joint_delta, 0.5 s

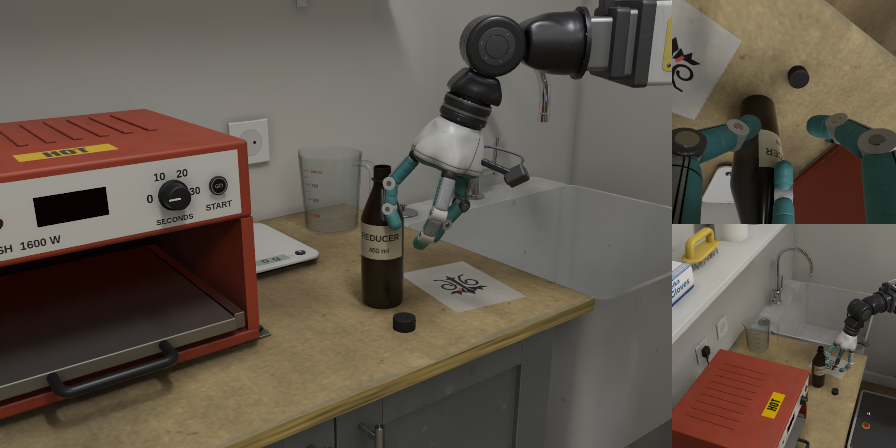R joints -53 4 8 0 -70 -36, 375 426 124, 21 27 -94, 0 96 27, 46, tips 0 -31 147, 27 15 146, -27 15 147. Torso joints 771. Camera -254 979 401, 79 -53 -31, -56 -82 -2

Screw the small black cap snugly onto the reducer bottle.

R500499499500509501501t500500500i501500500m500500500 T472
